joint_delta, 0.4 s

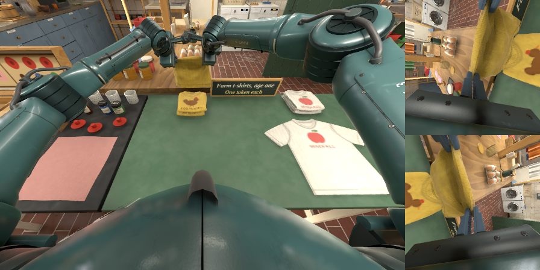R joints 105 1 -117 47 -99 40 -33, 754 -12 222, 78 14 -61, 62 -1 79, 7. L joints 84 19 -71 60 48 -58 -48, 752 123 215, 78 -11 -62, -62 -1 -78, 4. Torso joints 356. Base. Head 0 50. Camera 106 0 460, 64 0 -77, 0 -100 0

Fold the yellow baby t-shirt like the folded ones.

R505514479549460485561498 L482520497542478507527498 B500500500
